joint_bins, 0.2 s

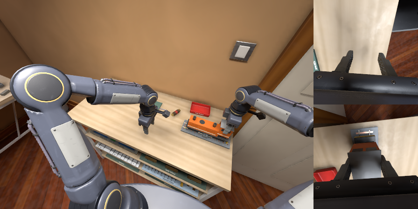R joints 25 37 40 89 -45 72 -51, 507 -238 122, 0 0 -100, -98 19 0, 59. L joints 5 25 23 110 -34 58 -62, 410 151 116, 0 0 -100, -98 19 0, 57. Torso joints 448. Base. Camera 51 19 683, 67 17 -72, 25 -97 0

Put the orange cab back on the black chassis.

128 133 124 132 124 120 131 114 128 128 128 128 128 128 128 132 128 128 128 128
